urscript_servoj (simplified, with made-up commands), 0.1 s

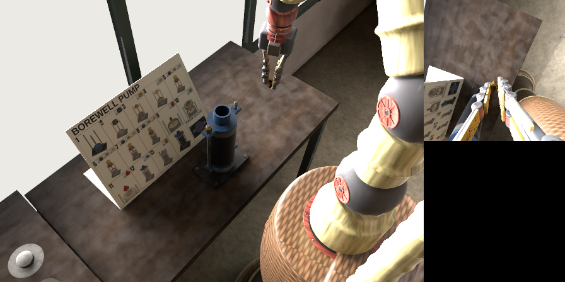R joints 40 0 33 105 -1 42 -145, 387 -305 257, 0 -1 -100, -97 -26 0, 16. Torso joints 252. Base. Camera 82 470 1060, 33 -49 -81, -84 -55 -1
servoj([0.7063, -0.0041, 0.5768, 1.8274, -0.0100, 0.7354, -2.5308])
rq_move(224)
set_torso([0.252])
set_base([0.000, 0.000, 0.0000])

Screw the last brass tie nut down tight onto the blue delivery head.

servoj([0.6088, -0.0653, 0.5561, 1.8663, 0.0062, 0.7850, -2.5673])
rq_move(255)
set_base([0.000, 0.000, -0.0001])
